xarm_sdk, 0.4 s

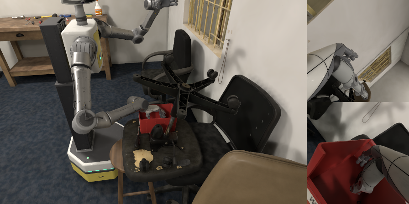R 462 -292 684, 20 -4 -98, 92 36 17, 68, tips 12 9 134, 25 93 136, 6 93 135, -12 94 132. L 575 39 1349, -14 -99 2, -97 14 -21, 104, tips 9 10 133, 25 -112 135, 7 -113 135, -11 -113 131. Camera 304 -1291 1545, 11 81 -58, 99 -14 0
right.set_servo_cartesian([461.8, -291.9, 684.1, 169.9, 6.1, 110.2])
right.set_gripper_position(556)
right.move_thumb(11.7, 8.7, 133.8)
right.move_index(24.9, 92.5, 135.7)
right.move_middle(6.4, 92.9, 135.5)
right.move_ring(-11.6, 93.5, 131.6)
left.set_servo_cartesian([574.6, 39.5, 1348.7, -83.3, -77.9, 165.2])
left.set_gripper_position(850)
left.move_thumb(8.8, 9.9, 133.1)
left.move_index(24.9, -112.5, 134.8)
left.move_middle(6.5, -112.5, 135.3)
left.move_ring(-11.4, -113.2, 131.3)

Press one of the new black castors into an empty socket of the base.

right.set_servo_cartesian([456.8, -290.2, 717.1, 169.9, 6.1, 110.2])
right.set_gripper_position(505)
right.move_thumb(12.7, 12.7, 133.8)
right.move_index(24.9, 88.5, 135.7)
right.move_middle(6.4, 88.9, 135.5)
right.move_ring(-11.6, 89.5, 131.6)
left.set_servo_cartesian([574.4, 39.4, 1348.9, -83.2, -77.8, 165.1])
